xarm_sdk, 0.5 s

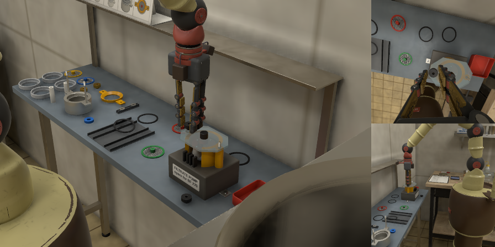R 519 -169 153, 0 0 -100, -11 -99 0, 32. Camera -467 -687 748, 78 41 -48, 47 -88 0
arm.set_servo_cartesian([519.1, -169.2, 152.7, 180.0, 0.1, -6.3])
arm.set_gripper_position(204)

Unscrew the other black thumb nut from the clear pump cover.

arm.set_servo_cartesian([519.5, -168.6, 153.1, 180.0, 0.1, -6.3])
arm.set_gripper_position(139)
